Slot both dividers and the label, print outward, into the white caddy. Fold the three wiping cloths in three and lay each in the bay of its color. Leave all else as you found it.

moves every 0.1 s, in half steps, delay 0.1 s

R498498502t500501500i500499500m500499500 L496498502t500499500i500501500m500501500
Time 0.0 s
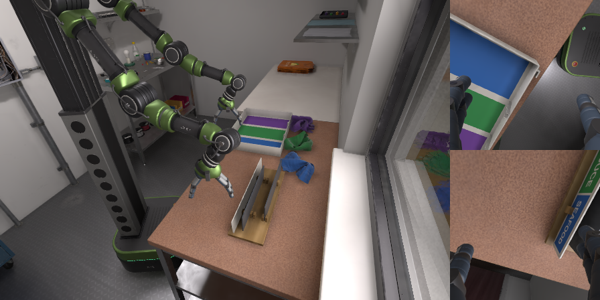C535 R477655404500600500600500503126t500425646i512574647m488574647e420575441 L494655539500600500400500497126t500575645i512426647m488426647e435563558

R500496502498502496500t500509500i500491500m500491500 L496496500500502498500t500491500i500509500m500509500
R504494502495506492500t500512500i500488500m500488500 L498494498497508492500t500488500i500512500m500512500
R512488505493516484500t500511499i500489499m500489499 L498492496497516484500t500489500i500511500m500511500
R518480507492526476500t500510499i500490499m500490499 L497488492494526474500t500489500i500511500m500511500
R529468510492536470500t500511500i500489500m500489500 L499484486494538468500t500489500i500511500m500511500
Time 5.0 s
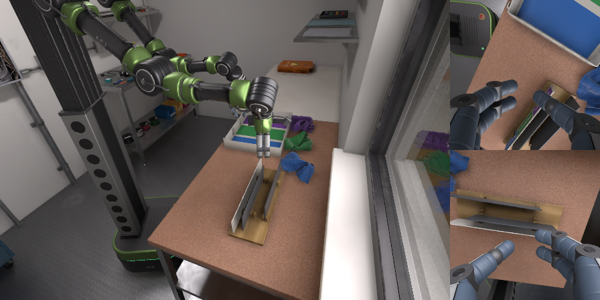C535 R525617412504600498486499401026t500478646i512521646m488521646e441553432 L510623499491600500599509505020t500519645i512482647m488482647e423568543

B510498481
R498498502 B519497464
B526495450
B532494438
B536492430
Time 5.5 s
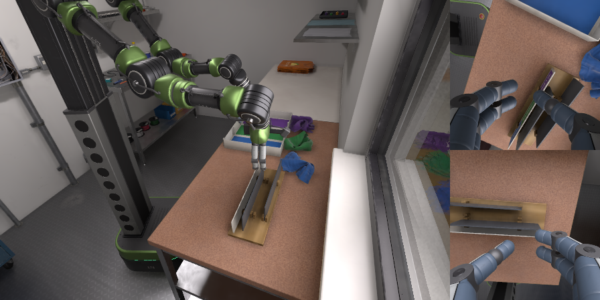C535 R520616392504600498475499403026t500478646i512521646m488521646e440552423 L515622480491600501599509494020t500519645i512482647m488482647e431568535

B538492426
B537492427
B535493432
B530494440
B524496452
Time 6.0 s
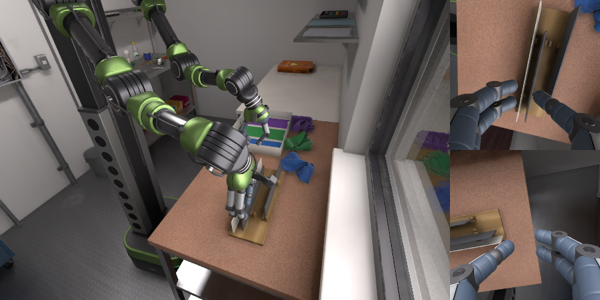C535 R502617348503600497451499413026t500478646i512521646m488521646e432553399 L519623435491600503595509469020t500519645i512482647m488482647e451568510

B517497466
B509499483
hold
hold
hold
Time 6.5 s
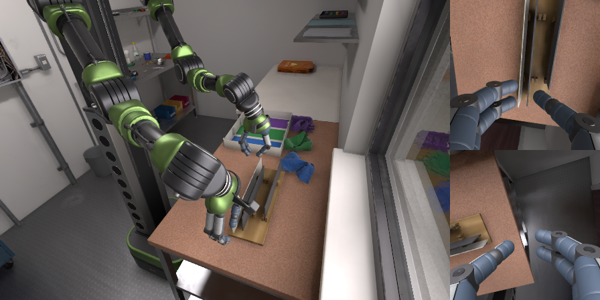C535 R493617336503600497444499417026t500478646i512521646m488521646e426554391 L517623421491600504592509461020t500519645i512482647m488482647e458568499

hold
hold
hold
hold
hold
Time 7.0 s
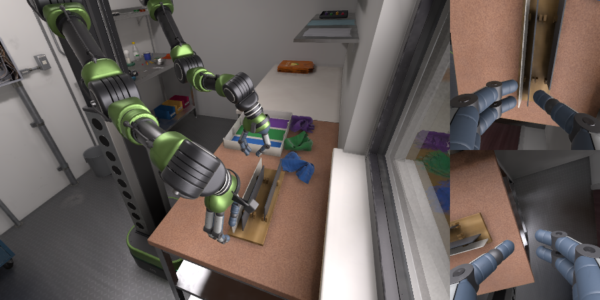C535 R493617336503600497444499417026t500478646i512521646m488521646e427553391 L517623421491600504592509461020t500519645i512482647m488482647e458568498

hold
hold
hold
hold
L500500502
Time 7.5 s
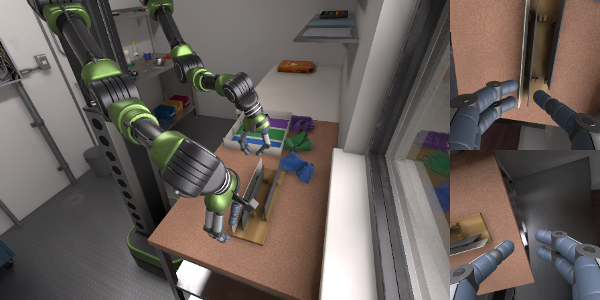C535 R493616336503600497444499417026t500478646i512521646m488521646e427553391 L517623421492600504592509461020t500519645i512482647m488482647e458568499

R498506504e504502496 L500506502e504504496
R498518504e504514496 L498518504e504516496
R498532504e504530496 L498534504e504532496
R498546504e504540496 L498548504e504544496
R498558504e504544496 L498560504e504550496
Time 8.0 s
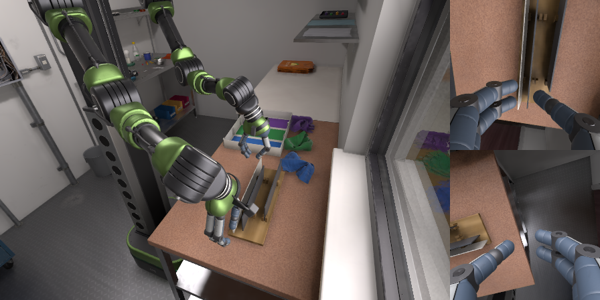C535 R493621336503600497444499417026t500478646i512521646m488521646e427556391 L517627421491600504592509461020t500519645i512482647m488482647e458571499

R498564504e506544496 L498564502e504550496
R498558502e504544496 L498560502e504548496
R498552502e504544496 L498554502e504548496
R498548504e504546496 L498548504e504548496
R498548504e504546496 L498548504e504548498
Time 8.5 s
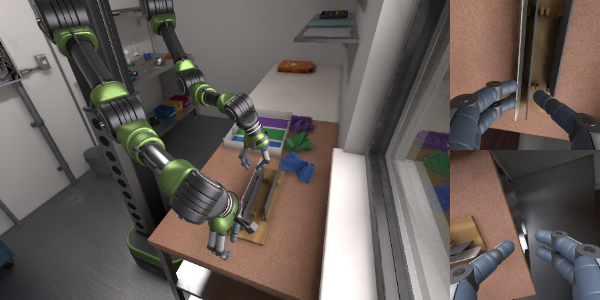C535 R493634336503600497444499417026t500478646i512521646m488521646e427567391 L517640421491600504592509461020t500519645i512482647m488482647e458582499

R498548506e504546496 L498550504e504548496
R498548504e504544496 L500550504e504548496
R498548504e504546496 L500548502e504548496
R498550504e504546496 L500552502e504548496
R496550504e504546496 L498550502e504548496
